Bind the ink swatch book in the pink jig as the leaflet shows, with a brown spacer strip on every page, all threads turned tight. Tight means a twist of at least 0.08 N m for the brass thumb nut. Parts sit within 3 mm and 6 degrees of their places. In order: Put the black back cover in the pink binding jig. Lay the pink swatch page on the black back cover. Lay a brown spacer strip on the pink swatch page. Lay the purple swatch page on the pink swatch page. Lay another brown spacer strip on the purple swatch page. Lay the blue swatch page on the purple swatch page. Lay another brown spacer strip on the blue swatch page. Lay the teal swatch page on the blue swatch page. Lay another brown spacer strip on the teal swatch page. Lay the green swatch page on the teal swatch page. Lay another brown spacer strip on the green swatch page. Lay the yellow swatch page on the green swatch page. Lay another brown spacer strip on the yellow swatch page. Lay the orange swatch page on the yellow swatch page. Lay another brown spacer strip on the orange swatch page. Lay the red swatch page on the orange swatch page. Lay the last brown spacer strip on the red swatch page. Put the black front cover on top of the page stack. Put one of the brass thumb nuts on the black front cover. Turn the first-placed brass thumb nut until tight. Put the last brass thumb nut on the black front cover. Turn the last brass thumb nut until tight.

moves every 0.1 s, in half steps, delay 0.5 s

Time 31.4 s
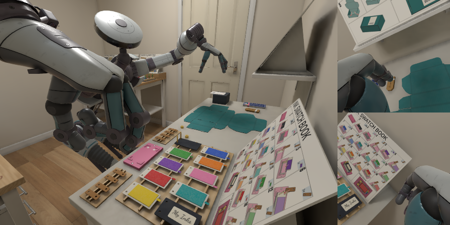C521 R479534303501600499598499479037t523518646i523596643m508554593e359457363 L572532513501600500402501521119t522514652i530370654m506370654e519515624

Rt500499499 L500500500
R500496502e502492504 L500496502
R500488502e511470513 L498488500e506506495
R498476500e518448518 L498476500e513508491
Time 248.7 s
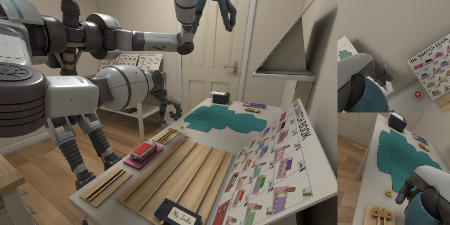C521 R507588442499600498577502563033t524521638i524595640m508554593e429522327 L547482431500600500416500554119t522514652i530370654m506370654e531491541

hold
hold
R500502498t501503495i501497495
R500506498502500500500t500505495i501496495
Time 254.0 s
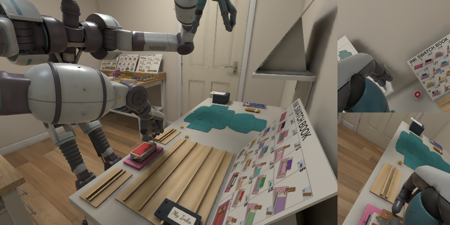C521 R486590402499600499561502579003t524539634i527569635m509556579e394508305 L547482431500600500416500554119t522514652i530370654m506370654e531491541

hold
hold
hold
R500504500
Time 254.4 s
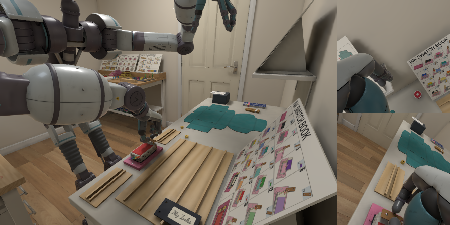C521 R485592403498600498562503579003t524539634i527569635m509556579e394508305 L547481431500600500416500554119t522514652i530370654m506370654e531491541

R500506498
R502504500
R502502500
R500502502
R498502502
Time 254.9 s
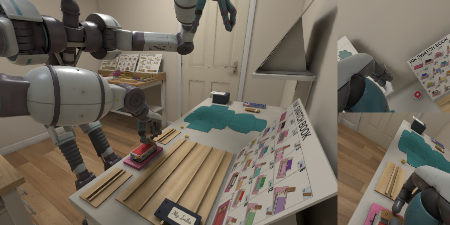C521 R485593403498600498562503579003t524539634i527569635m509556579e394509305 L546481431500600500416500554119t522514652i530370654m506370654e531491541

hold
R500502498
R500504498
R500506500
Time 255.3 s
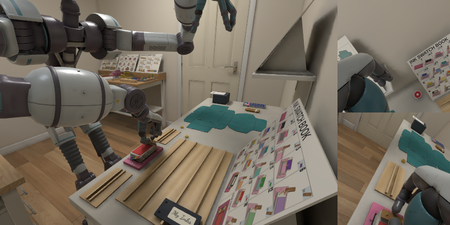C521 R485593402498600498561503579003t524539634i527569635m509556579e394509305 L546481431500600500416500554119t522514652i530370654m506370654e531491541

hold
R500502500
hold
hold
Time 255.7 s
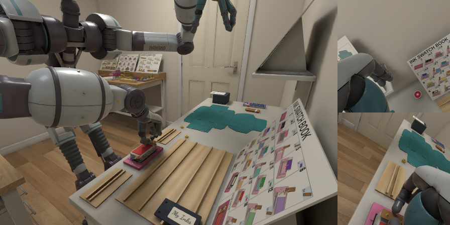C521 R485594403498600498561503579003t524539634i527569635m509556579e394510305 L546481431500600500416500554119t522514652i530370654m506370654e531491541

Rt501504499i500497499
Rt500501500i500499500
R500498500t500499500i500501500
hold
Rt500498500i500502500
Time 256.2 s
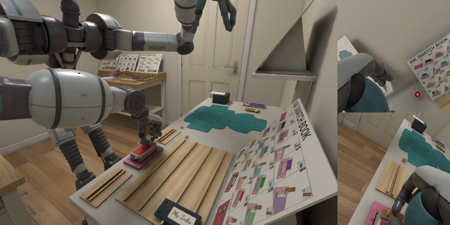C521 R485595403498600498562503579003t524539634i527569635m509556579e394510305 L546481431500600500416500554119t522514652i530370654m506370654e531491541

Rt500497500i499507500m500499505
Rt500494500i499510500m500498509
Rt500492500i498511499m500498509
Rt500491500i498511500m500499508
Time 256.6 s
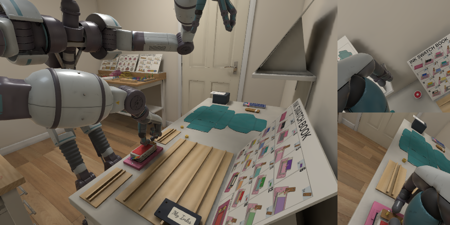C521 R485594403498600498562503579004t524539634i527570636m509556579e394510305 L546482431500600500416500554119t522514652i530370654m506370654e531491541

Rt500490502i499511500m500500506
Rt497490507i498511502
Rt497491509i498509505
Rt501495506
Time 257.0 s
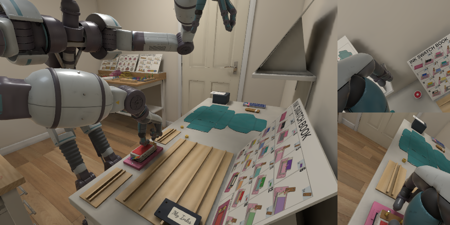C521 R485594403498600498562503579012t524534634i526578636m509554585e394510305 L546481431500600500416500554119t522514652i530370654m506370654e531491541

Rt502494504
R500510496500500500500t503493502
Rt502492502
R498508498t500491502
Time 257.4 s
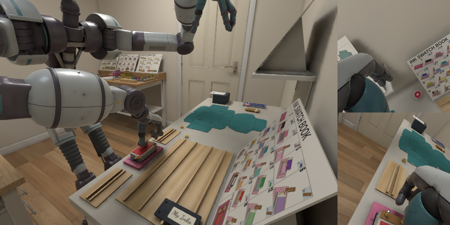C521 R485594403498600498562502579029t523524637i524592637m509554592e394510305 L546481431500600500416500554119t522514652i530370654m506370654e531491541

R498506498t497491502
R498496498t497491502
R498484496t497492502
R503474486
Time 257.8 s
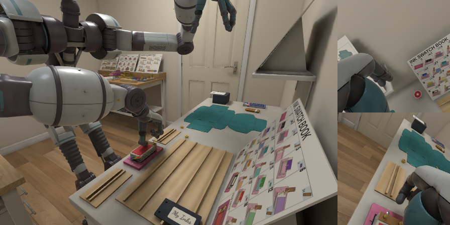C521 R485593403498600497562503579031t524524640i523596640m509554592e394509305 L546482431500600500416500554119t522514652i530370654m506370654e531491541

R509468469t502504498
R515474444500498498500t503506496
R520486418t502506497e466474485
R526496399502496500500t501503498
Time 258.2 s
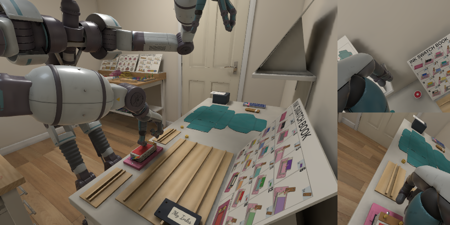C521 R485592403498600497562503579039t521516642i523596640m509554592e394509305 L546482431500600500416500554119t522514652i530370654m506370654e531491541

R529498391502496500500
R527500391502496500500
R527500391
R528500393500496500500e486498497
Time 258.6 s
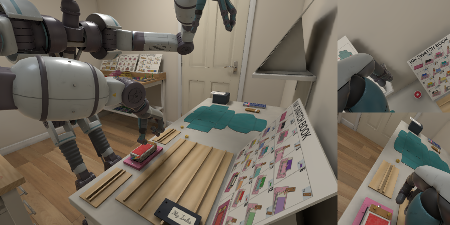C521 R487587394499600497561503579036t523519640i523596640m509554592e390505303 L546481431500600500416500554119t522514652i530370654m506370654e531491541

R528502393500496500500e492498499
R530500393500496500500e498504500
R528502393500498500500e502508502
R526504397500498498500e510508503
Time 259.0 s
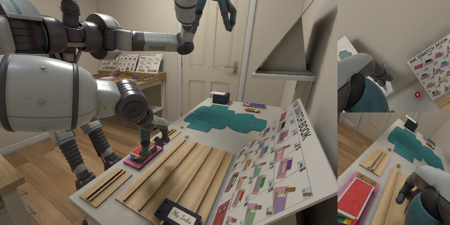C521 R492586372500600499559501581034t523521639i523596640m509554592e383503301 L546481431500600500416500554119t522514652i530370654m506370654e531491541

R525506405500496498500e515508505
R519518424e517510504
R515530444
R509538465498500500500
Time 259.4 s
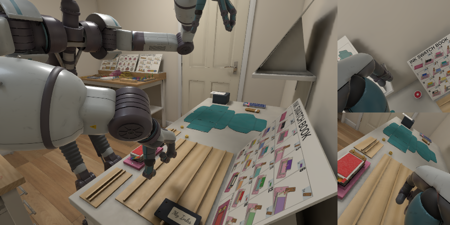C521 R498586349500600500556500583034t523521639i523596640m509554592e381504301 L546482431500600500416500554119t522514652i530370654m506370654e531491541

R506534481500498500500
R503524492
hold
hold
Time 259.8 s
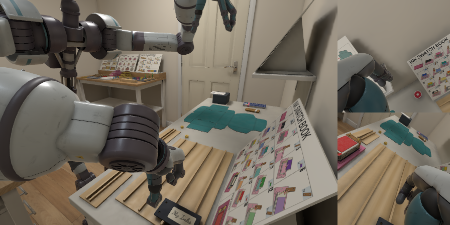C521 R502588330501600501555499584034t523521639i523596640m509554592e383506302 L546482431500600500416500554119t522514652i530370654m506370654e531491541

hold
hold
R498514500
R498524500
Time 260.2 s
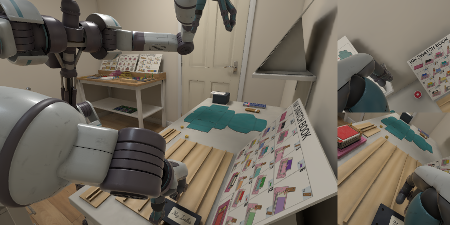C521 R503595327501600502554498584034t523521639i523596640m509554592e386510303 L547481431500600500416500554119t522514652i530370654m506370654e531491541

R498528500
R500520500
R500516500
R500512500
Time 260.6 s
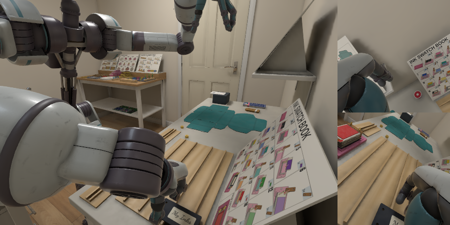C521 R503595327501600501554499584034t523521639i523596640m509554592e386510303 L546481431500600500416500554119t522514652i530370654m506370654e531491541

R500510500
R500510500
Rt500499501
hold
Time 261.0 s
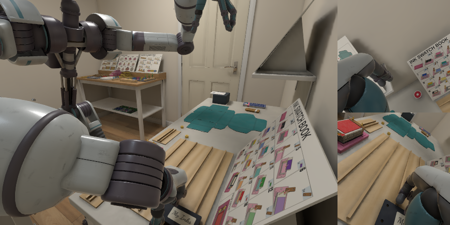C521 R503600327500600501554499584034t523521639i523596640m509554592e386513304 L546482431500600500416500554119t522514652i530370654m506370654e531491541

R500510500
hold
Rt500502497i500498497
Rt501505495i502495495
R500510500
